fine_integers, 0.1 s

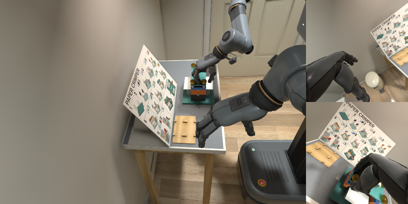R 496 -40 943, 2 0 -100, 100 -3 2, 33, tips 17 22 124, 26 72 125, 6 72 125, -13 40 66. L 479 428 1158, 0 -1 -100, -100 -1 0, 96, tips 17 13 122, 29 -106 123, 6 -107 125, -18 -107 121. Base. Camera 564 774 1609, 17 -70 -69, -99 -10 -14
49627,-3952,94331,22489,21812,227,3319,1690,2196,12357,2577,7162,12460,560,7168,12488,-1309,4009,6649,47889,42768,115799,22313,-22041,31,9600,1686,1265,12195,2906,-10599,12349,560,-10691,12459,-1799,-10702,12099,0,0,0

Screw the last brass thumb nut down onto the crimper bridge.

49566,-4050,94357,18155,25569,229,3350,1682,2133,12396,2597,7192,12460,560,7089,12486,-1325,4021,6639,47870,42721,115827,22326,-22051,40,9600,1684,1265,12195,2906,-10599,12349,560,-10691,12459,-1799,-10702,12099,-2,0,-4
